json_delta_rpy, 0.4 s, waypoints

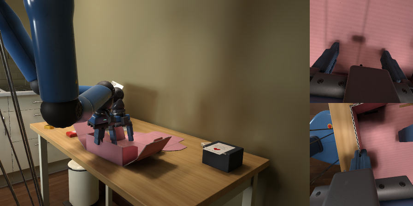R 378 25 68, 1 21 -98, 100 1 1, 3. L 534 48 26, 0 -23 -97, -100 -1 0, 94. Base. Camera -183 -763 390, 75 64 -16, 66 -75 3

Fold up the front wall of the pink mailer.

{"right": {"position": {"x": -0.1, "y": 0.0, "z": -5.8}, "rotation": {"roll": -0.1, "pitch": 0.1, "yaw": -0.1}, "grip": 0.00}, "left": {"position": {"x": 34.8, "y": 51.2, "z": 29.8}, "rotation": {"roll": 4.0, "pitch": 2.7, "yaw": -0.5}}, "base": {"forward": -0.5, "left": 0.4, "turn_left": 0.0}}
